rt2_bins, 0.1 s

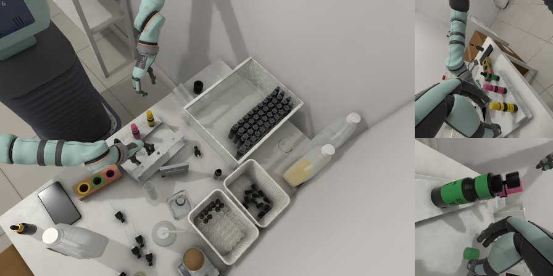R 621 107 40, 47 15 -87, -31 95 0, 31, tips 13 17 105, 20 60 106, 5 62 105. L 470 246 168, 30 8 -95, -30 95 -1, 38, tips 12 -14 104, 20 -65 105, 6 -65 105. Base. Camera 917 9 928, -23 32 -92, 66 74 9

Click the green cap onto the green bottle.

0 130 128 124 128 128 128 185 128 129 128 128 126 128 128 127 128 128 128 128 128 128 128 133 128 128 128 128 128 128 128 128 128 128 128 128
